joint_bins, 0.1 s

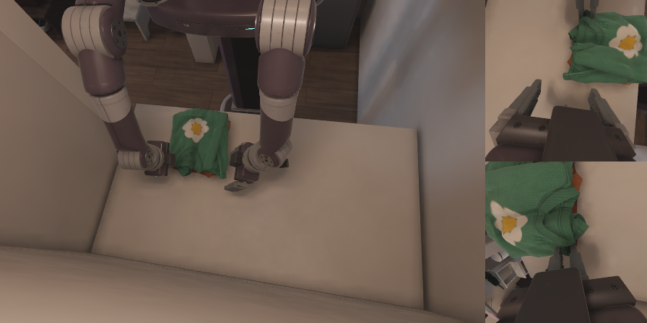R joints -4 62 24 68 1 44 -89, 445 -160 75, -31 -1 -95, 95 5 -31, 17. L joints -3 56 24 83 69 35 -152, 467 47 104, 1 -53 -85, -100 0 -1, 94. Torso joints 841. Base. Camera 715 188 916, -32 -14 -94, -14 99 -9

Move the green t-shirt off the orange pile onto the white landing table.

128 127 129 129 127 127 129 42 128 128 128 128 128 128 128 254 128 128 128 128
